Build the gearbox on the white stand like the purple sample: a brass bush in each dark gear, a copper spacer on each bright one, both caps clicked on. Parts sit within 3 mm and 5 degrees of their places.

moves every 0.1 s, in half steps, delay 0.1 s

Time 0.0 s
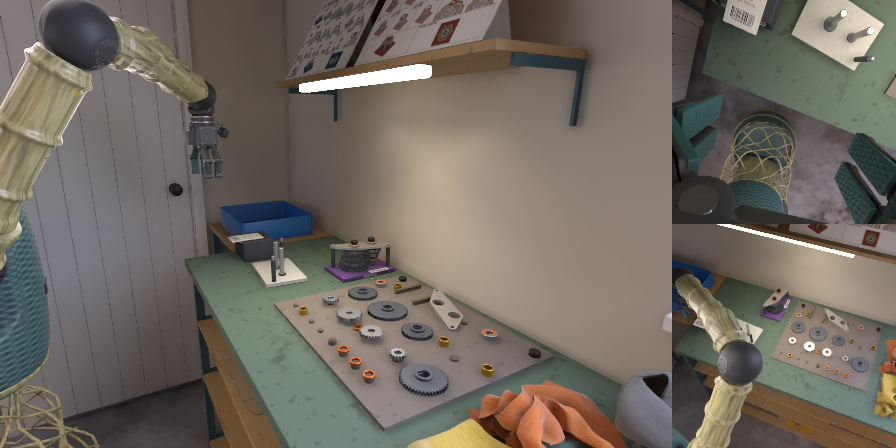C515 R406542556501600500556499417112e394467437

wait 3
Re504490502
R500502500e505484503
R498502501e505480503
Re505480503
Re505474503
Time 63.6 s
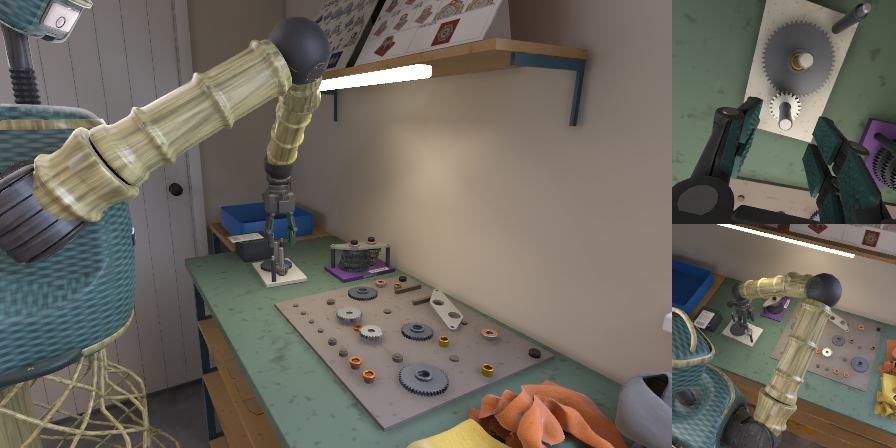C515 R461589550500600500591500541053e484470449

R531492428e515488430
R539500411e518490415
R541502405e518494408
R539504403e515494405
R541504405499500498500e512496405
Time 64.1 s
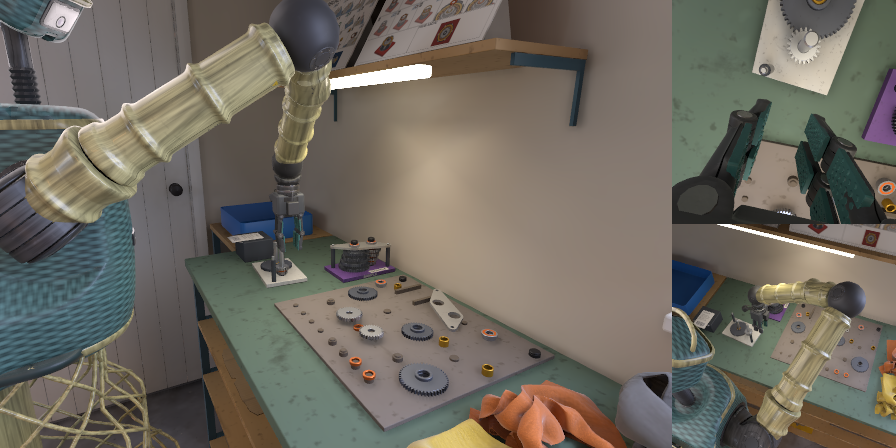C515 R470589529500600500591500540037e488467431

R541504405e508500403
R539506403e505504402
R539508403e503506402
R541510405e501508403
R541514405e498514403
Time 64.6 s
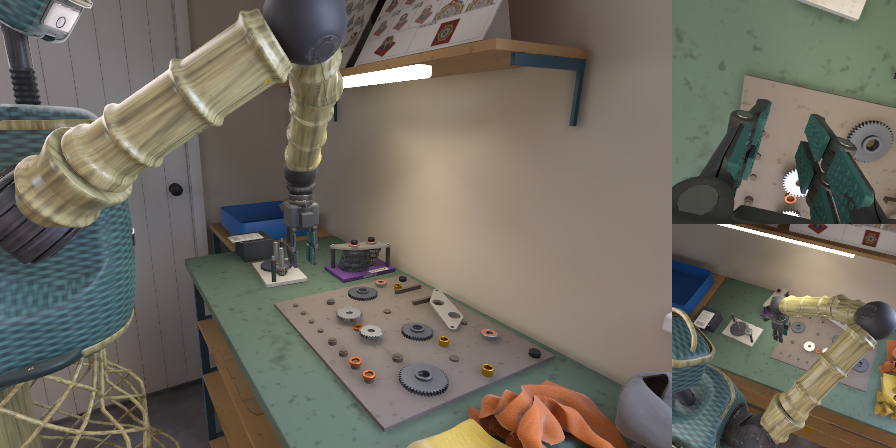C515 R482591500500600500591500540037e491469398

R541516405e494516404
R541518405e491518404
R539518406e490522405
R539518406e485524406
R542518406e481526407
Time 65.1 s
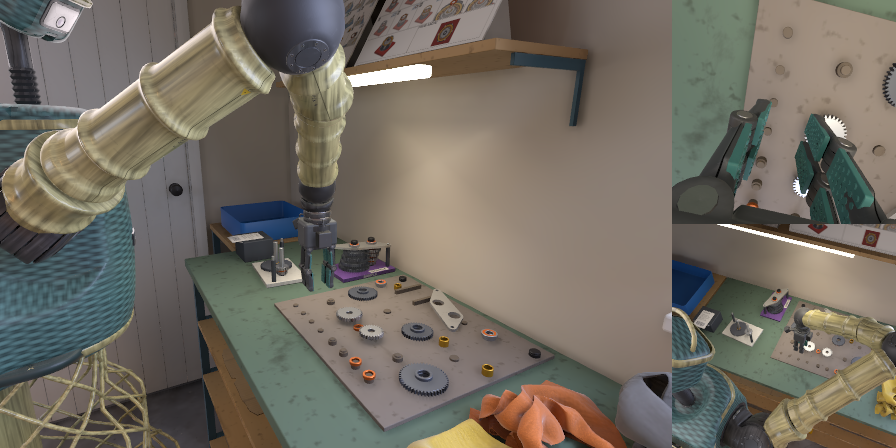C515 R492595476500600500591500541037e489473376

R541518405e477528405
R541518405499500498500e472530406
R539518406e469532409
R539518409e469536414
R539516411e467536421
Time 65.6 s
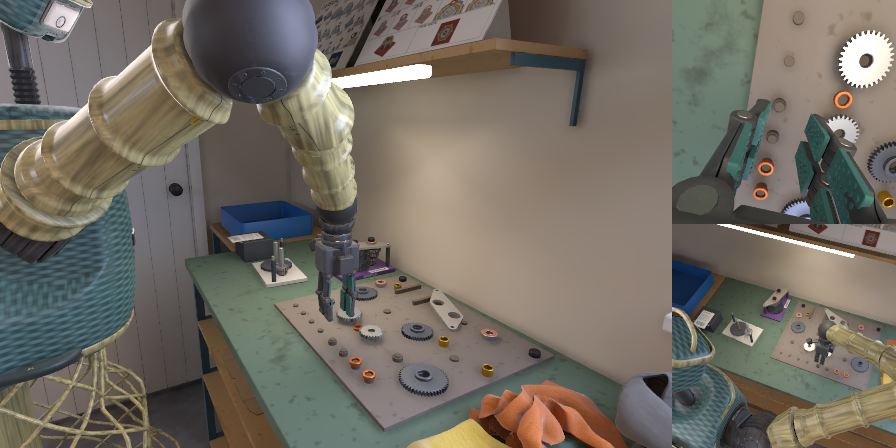C515 R504601447500600501591500541037e481485344

R535514422e468532433
R528510436e473528448
R522508454
R514504470
R507502484
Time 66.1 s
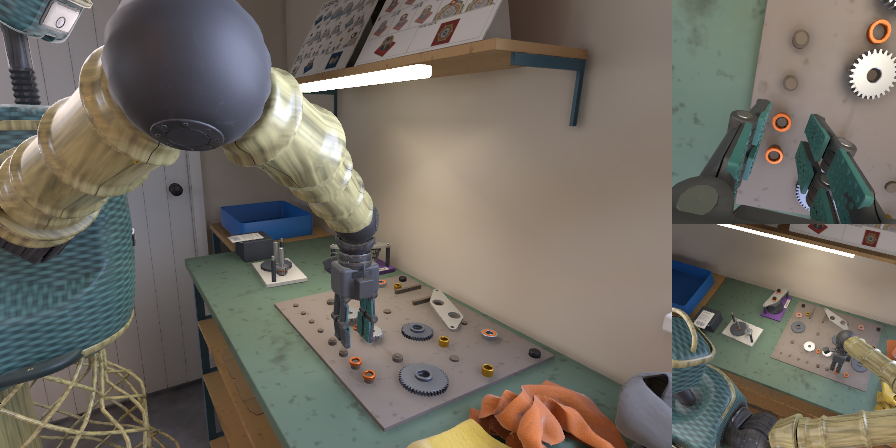C515 R511604431500600500591500541037e474492330

R502500493
hold
hold
R500500503
R500508503
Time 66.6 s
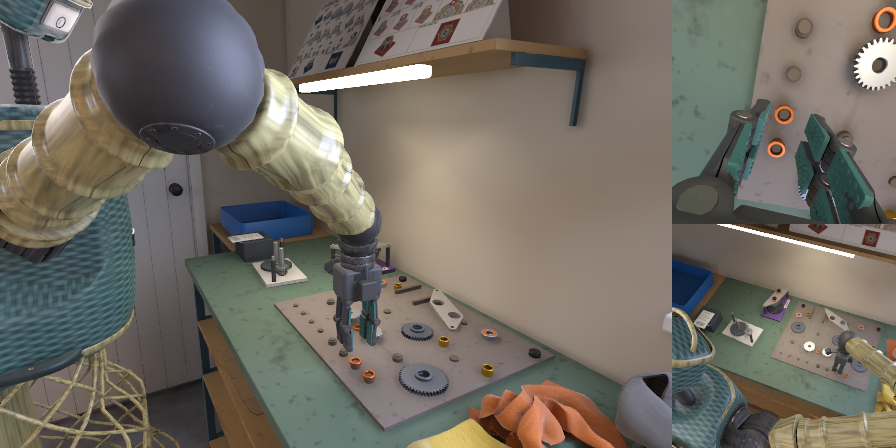C515 R512604430500600500591500540037e473492330

R498524504
R497536503
R498540501e515514509
R498536501e514516507
R500528503
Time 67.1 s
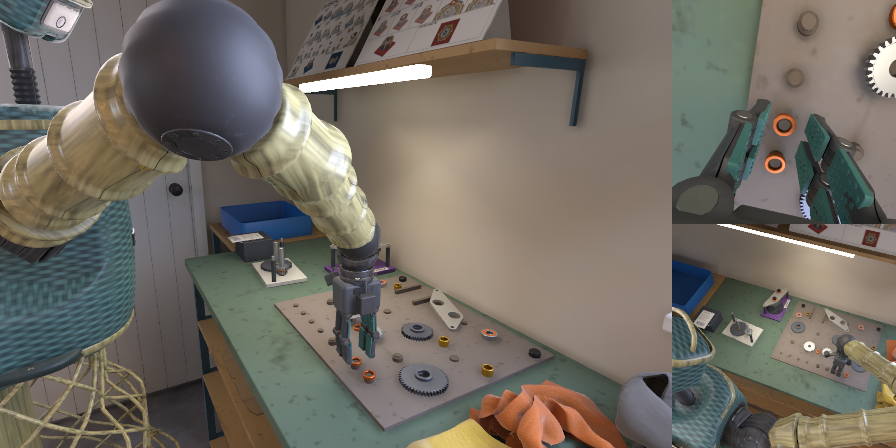C515 R511613430500600500591500541037e477494333

R498518501
R500508500
hold
hold
R498500501500500500463
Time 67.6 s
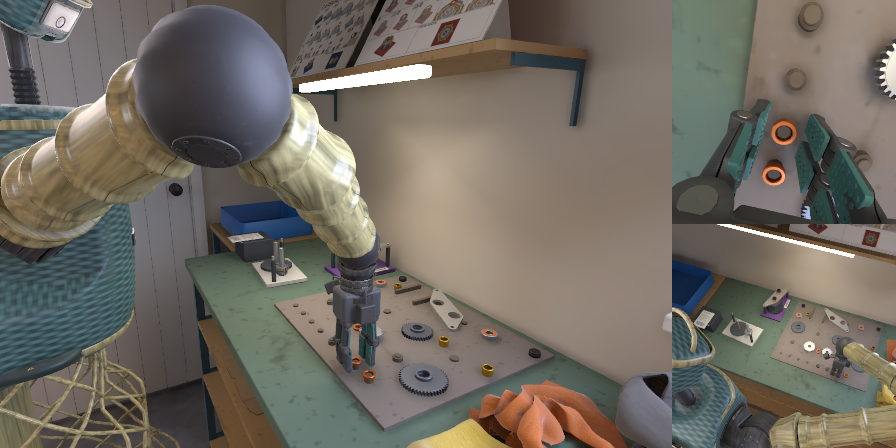C515 R512616430500600500591500541037e478495334

hold
hold
hold
hold
hold
R500480500
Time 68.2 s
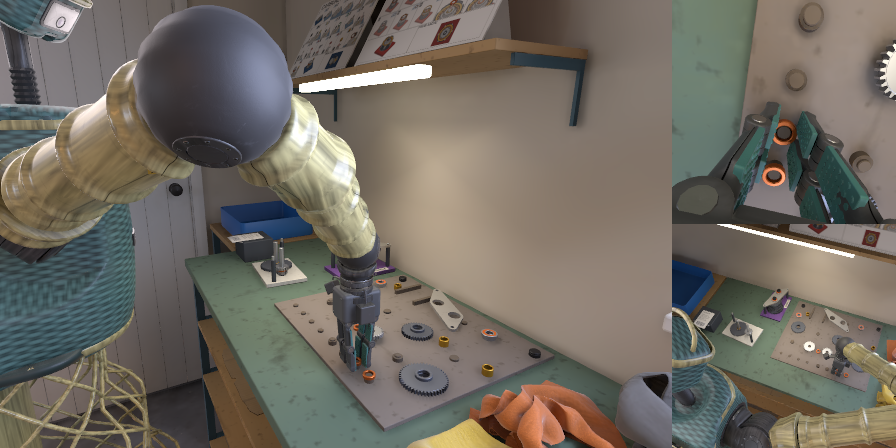C515 R511616430500600500591500541020e478495334

R500462503
R493448516e489482496
R484444531e497476513
R476452559e515464540
R466468582e530458568
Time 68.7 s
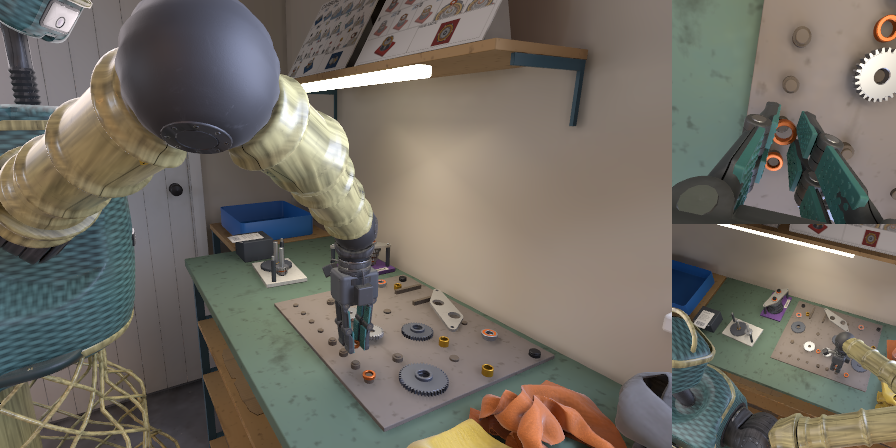C515 R509604435500600500591500540020e477489336

R461478591e534458583
R459480595e534462586
R458480597e532464590
R459480595e528468591
R459480598e525470593
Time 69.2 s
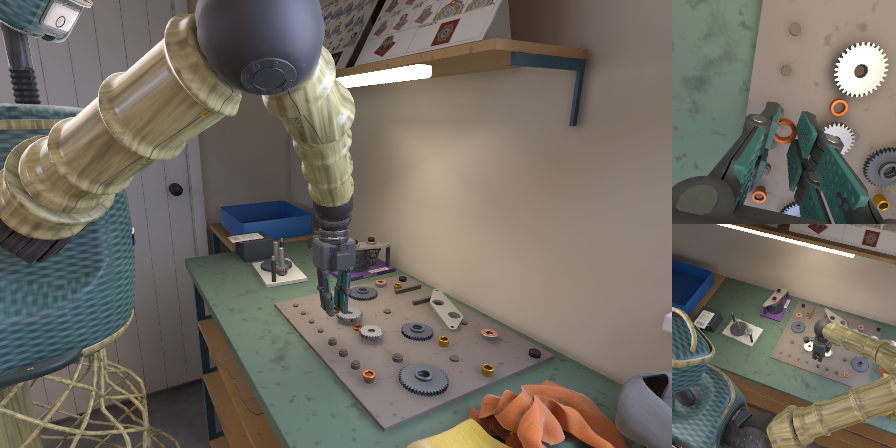C515 R499598460501600499591500540020e486477361

R459480598e522472596
R459480598e518474594
R459480598e513478595
R461478597e509480593
R461480597e506482593
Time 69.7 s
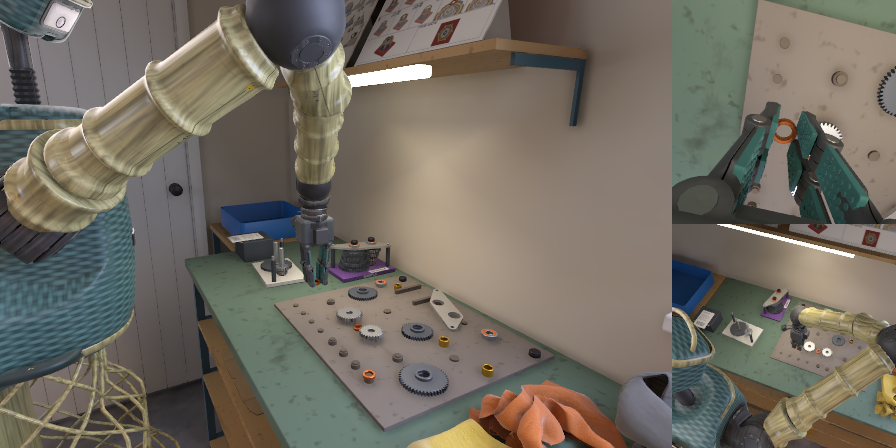C515 R488593487501600499591500540020e490470389

R458482597e505484594
R459484598e500488595
R459488598e498492595
R461492597501500502500e496496596
R461494597e493498596
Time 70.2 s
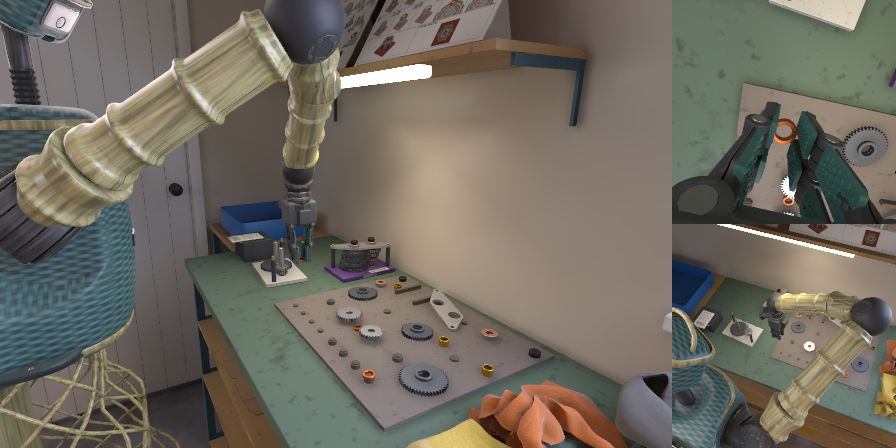C515 R476589514501600499591500540020e490467416

R459498598e492504597
R459500598e489506594
R461498597e487508591
R464498586e483510581
R470502574e485510570
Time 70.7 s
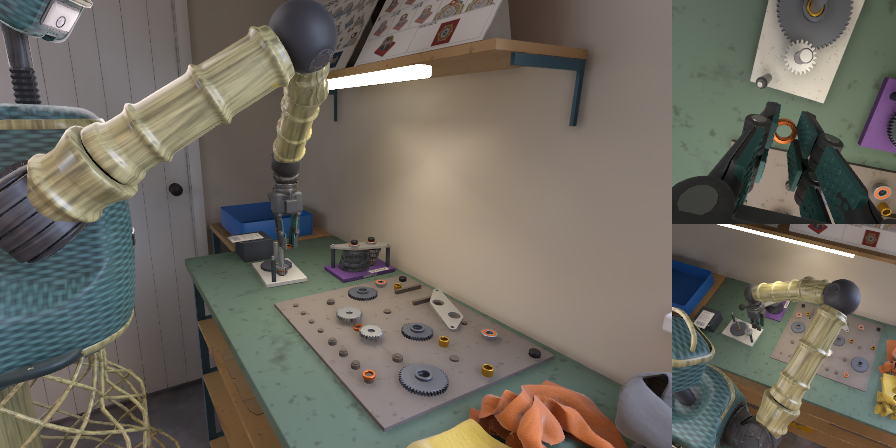C515 R465588540500600499591500540020e486468442

R476508559e489512556
R483516542
R492522522
R498520507
R500512500
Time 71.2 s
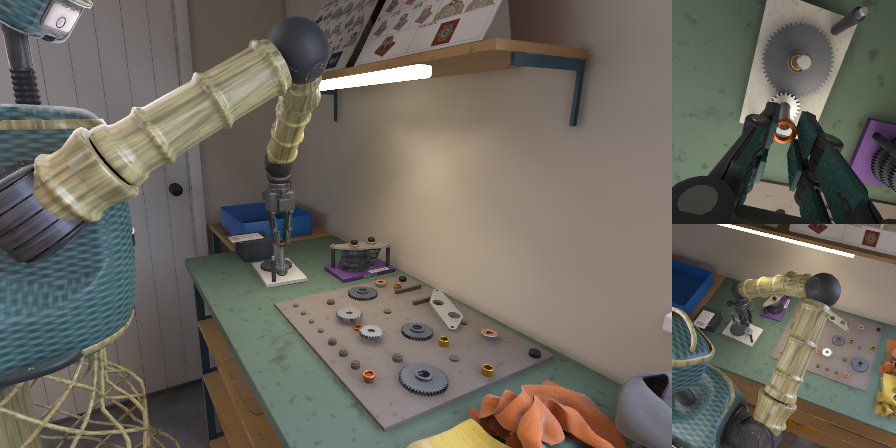C515 R460592552500600500591500540020e484471453

hold
hold
R498502501
R498504501
R500506500
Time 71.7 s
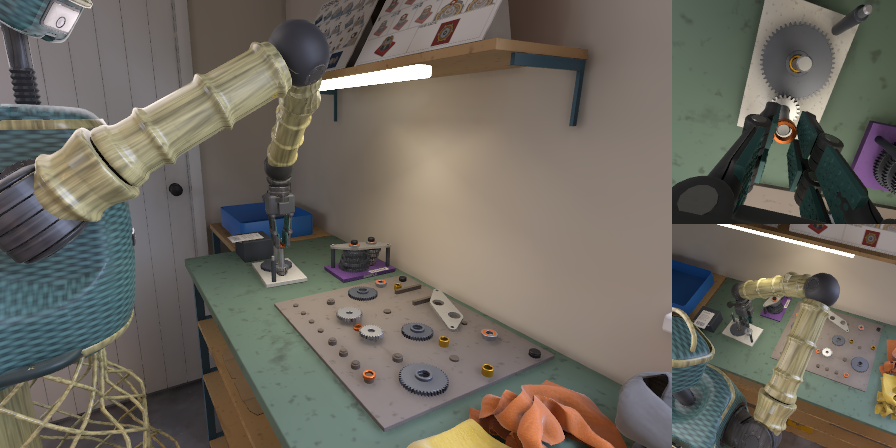C515 R460593552500600500591500540020e484472454

R499508498
R499508498
R500508500
hold
R498500501
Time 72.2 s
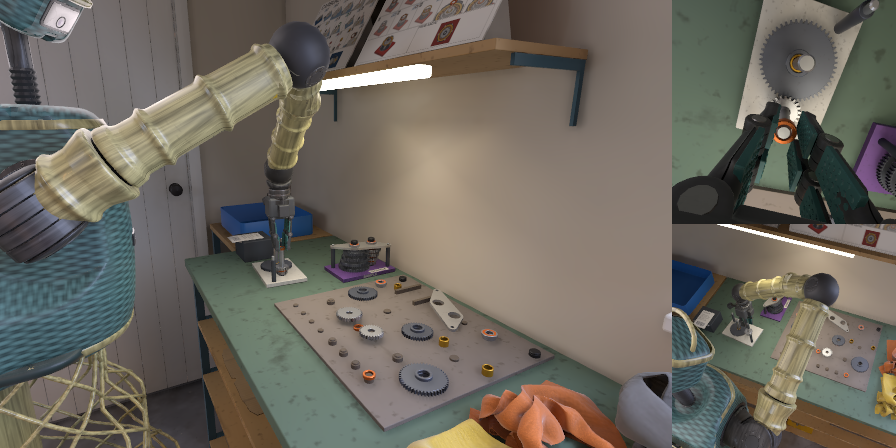C515 R460595552500600500591500540020e484472454

hold
hold
R500516500
R500536500e509522511
R498548501e510530518
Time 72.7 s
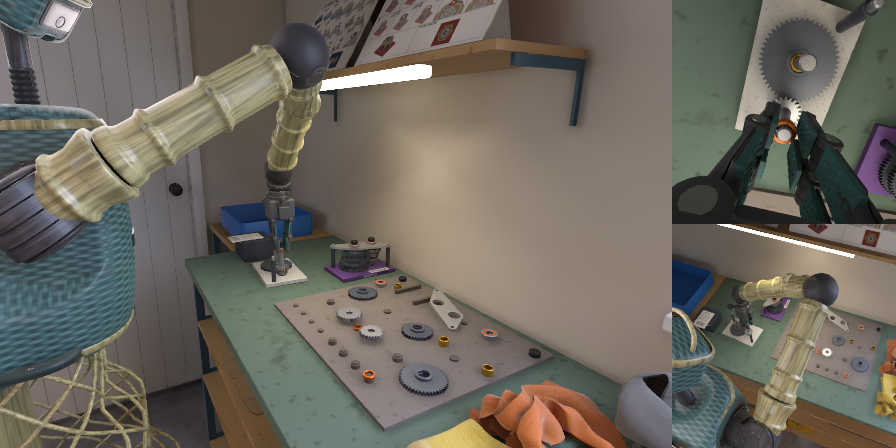C515 R460599552500600500591500541020e485474456

R498550501e508526516
R498542501
R498530501
R498518501
R498512501
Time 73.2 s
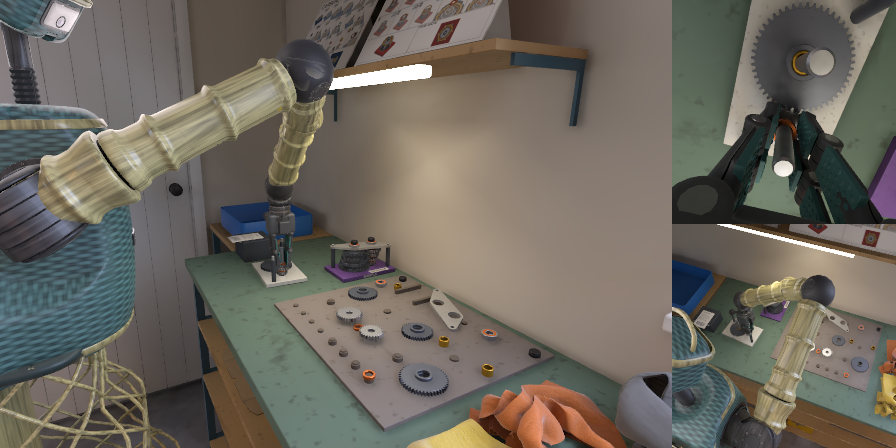C515 R460608552500600500591500540020e486479459

hold
hold
R498504501500500500512
hold
hold
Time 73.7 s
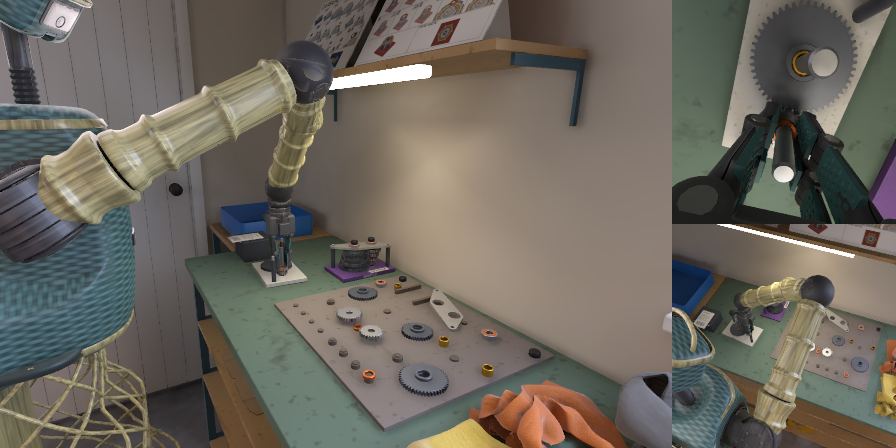C515 R460610552501600500591500541033e486480460

hold
R502494499
R502474499
R502450499e498478476
R499428498e496468467
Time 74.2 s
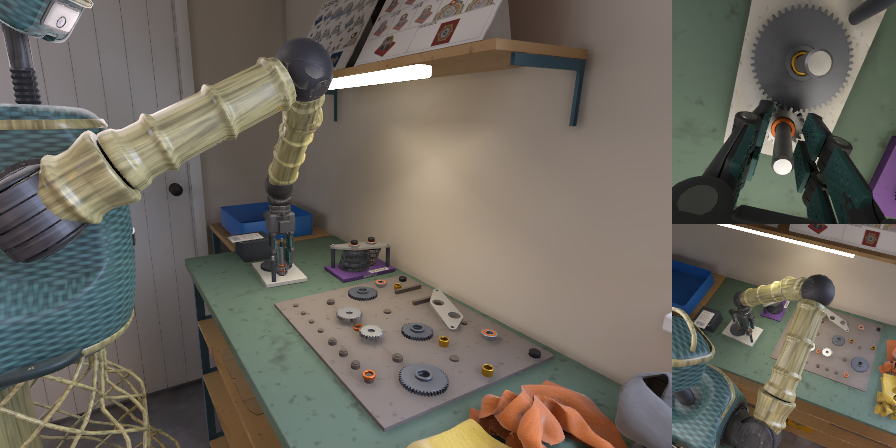C515 R460604552501600500591499540032e486477457

R500416497500500500503e492462465
R511426491
R522450479
R544478456
R565496437e526502427
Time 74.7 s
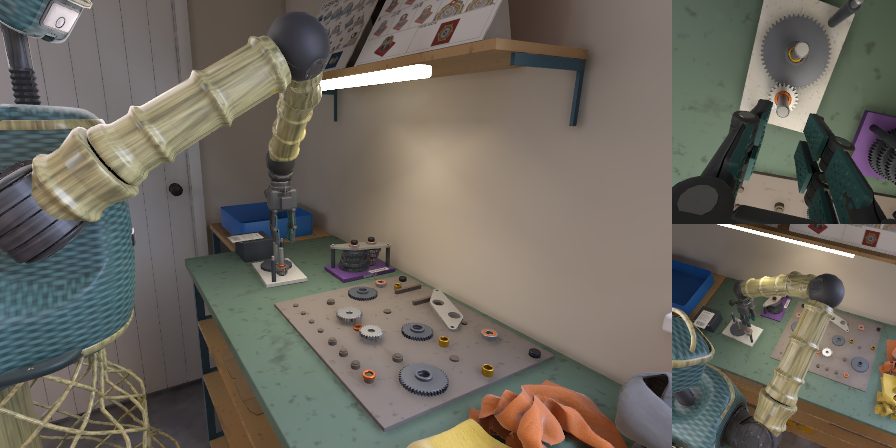C515 R464588549501600500591499540035e485470449

R574502426e530510416
R576502422e527510413
R576502422e521508415
R574504424e518510415
R577506424e515514418
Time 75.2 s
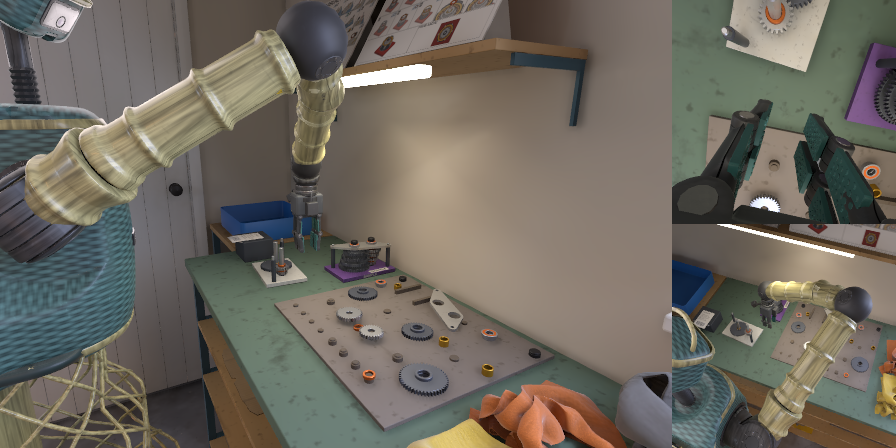C515 R486589526500600500591500541035e493472421

R579506423e512514417
R579508420e511516419
R576512422e509518423
R576516425e506520428
R576516425e504522432
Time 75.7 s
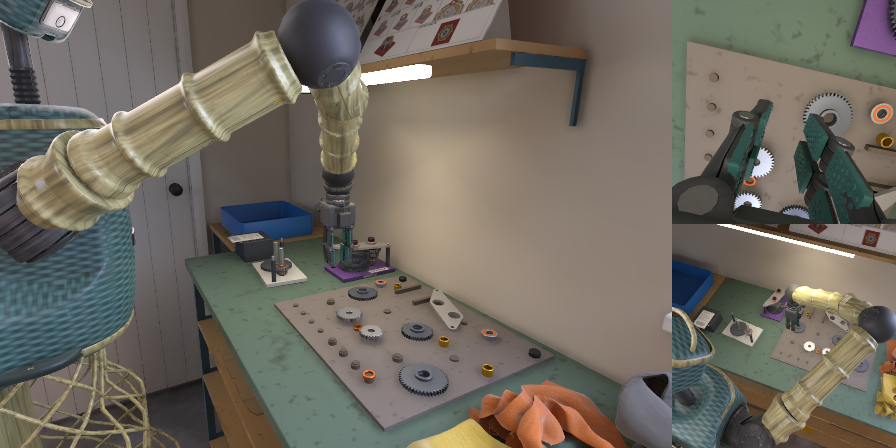C515 R508592505500600500591500541035e496477399

R576516425e504524432
R576516425e502524436
R576518422e499524436
R576516422e499526442
R577516424e498526444
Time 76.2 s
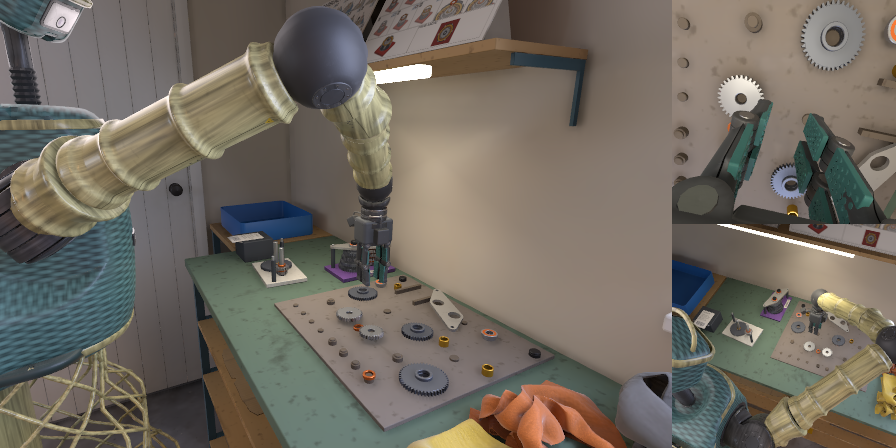C515 R529596483500600500591500541035e496484381

R576516425e497526448
R574518424e496526451
R574518424e497528456
R574516426e497526461
R571514432e496524467
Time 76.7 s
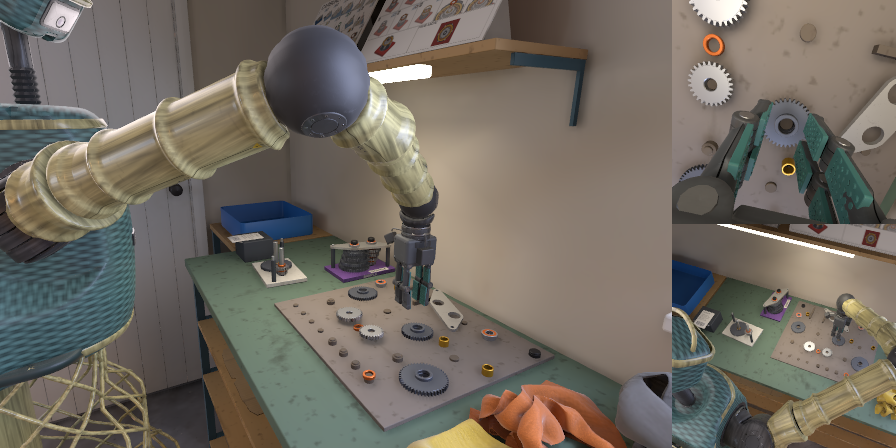C515 R550601462499600500591501541035e496492368

R558512442e497518474
R544510453e499516480
R530506467
R520504481
hold
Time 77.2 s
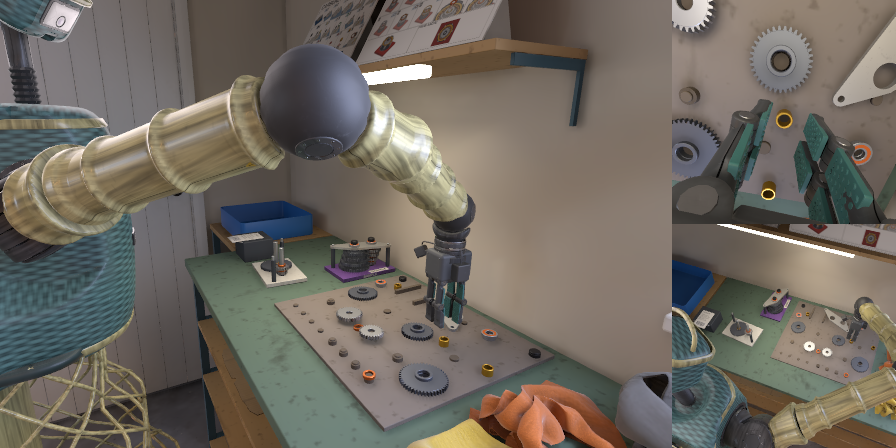C515 R562604450500600500591500541035e495497363

hold
R498498501
hold
R498502501
R498518501
R497534503
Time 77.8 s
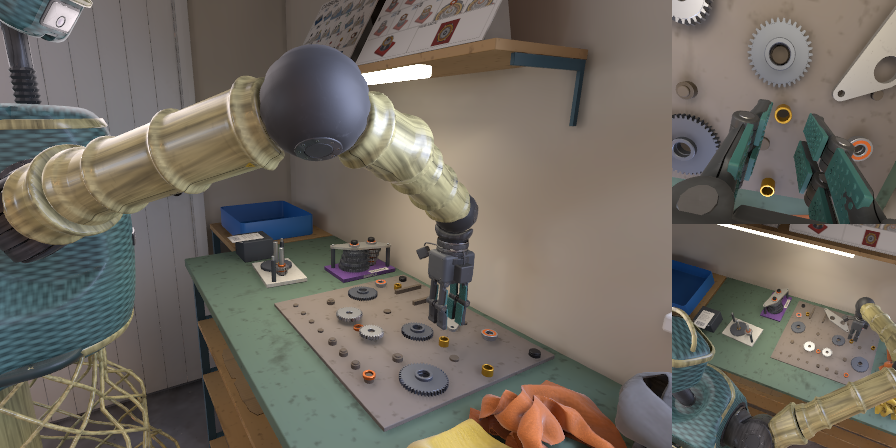C515 R562604450500600500591500541035e496497363

R497542503
R498542501
R498534501e506520501
R497526500
R497516500
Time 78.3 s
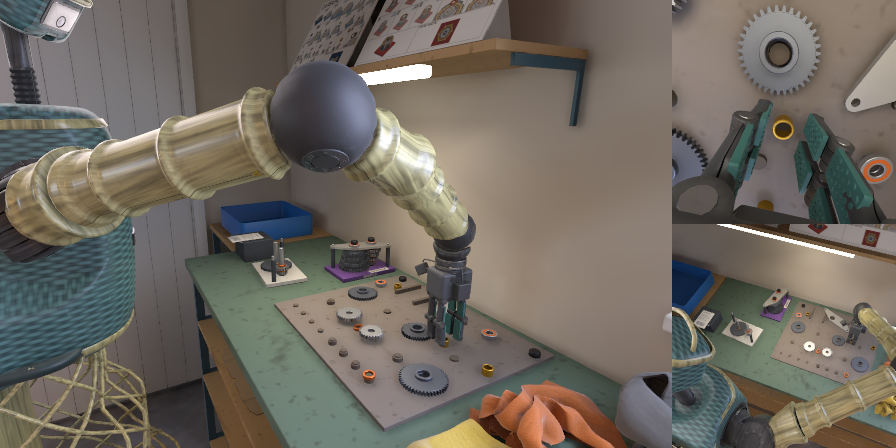C515 R562614450500600500591500541035e498501365

R498506501
hold
hold
R500500500502500499465
hold
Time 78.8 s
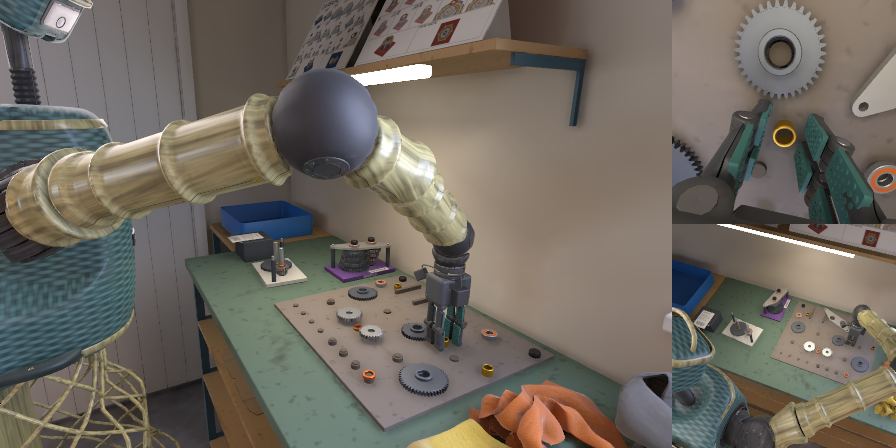C515 R561617450500600500591500541035e498502365

hold
hold
hold
hold
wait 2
R498480501
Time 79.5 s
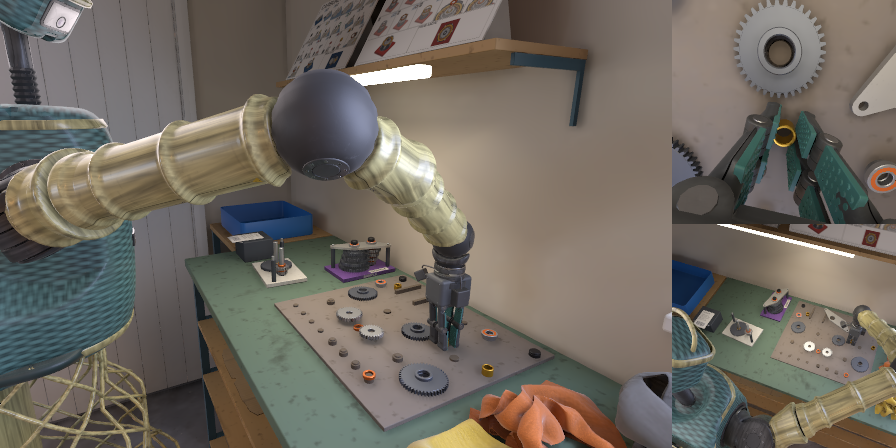C515 R561617450500600500591500541019e498502365

R497460503
R487444513
R475442526
R458452550e497472515
R439468568e502476527
